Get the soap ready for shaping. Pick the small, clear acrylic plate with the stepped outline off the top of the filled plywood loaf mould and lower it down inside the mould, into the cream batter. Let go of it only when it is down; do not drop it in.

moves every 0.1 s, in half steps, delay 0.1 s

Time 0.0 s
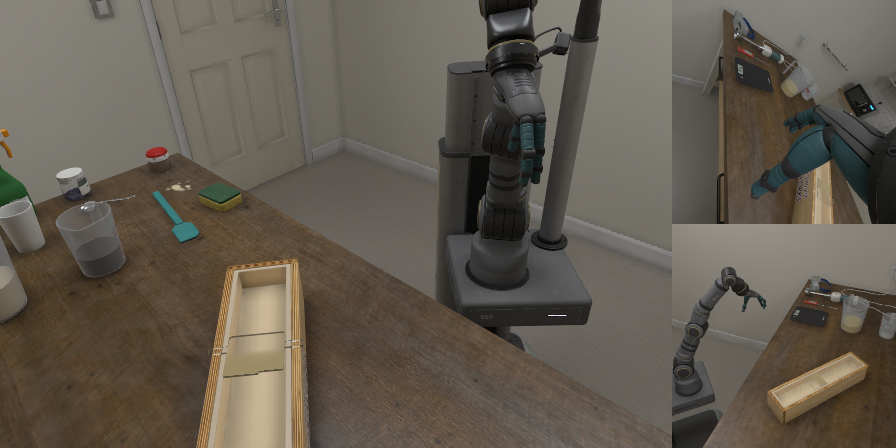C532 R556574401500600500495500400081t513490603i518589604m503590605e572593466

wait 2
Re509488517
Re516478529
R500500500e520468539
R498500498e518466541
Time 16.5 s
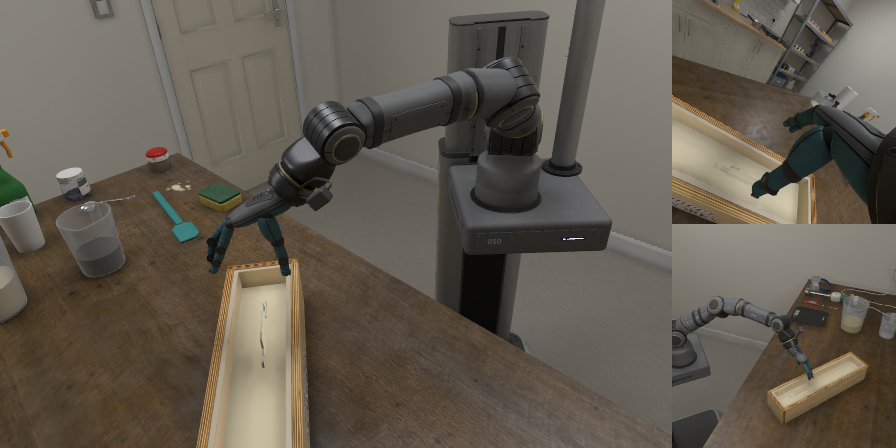C532 R462600385487597478401488504081t512490603i518588605m503589605e559564440

hold
hold
hold
hold
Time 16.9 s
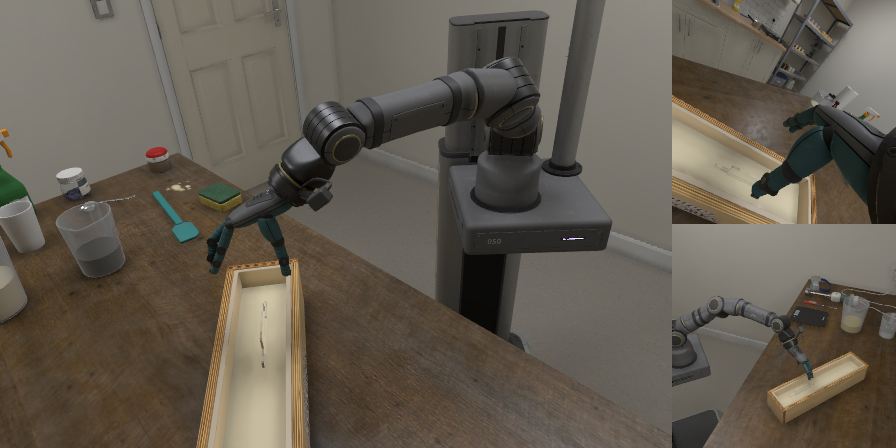C532 R462600385487597478401488504081t512490603i518588605m503589605e559564440

hold
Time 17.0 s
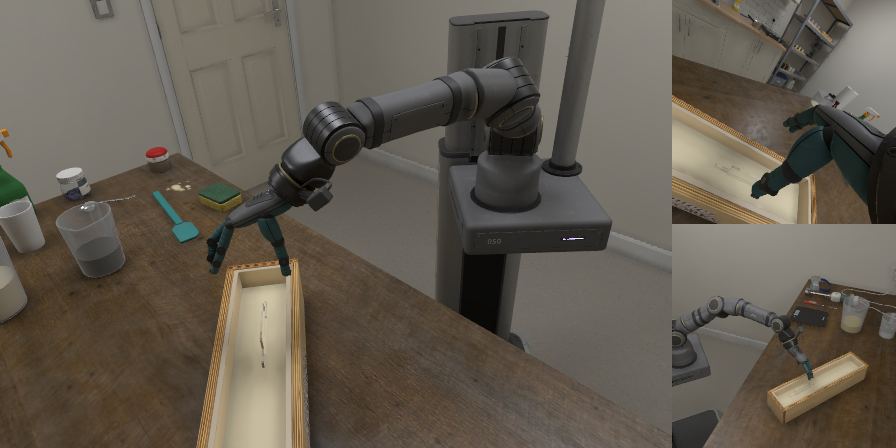C532 R462600385487597478401488504081t512490603i518588605m503589605e559564440

hold
hold
hold
hold
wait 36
done
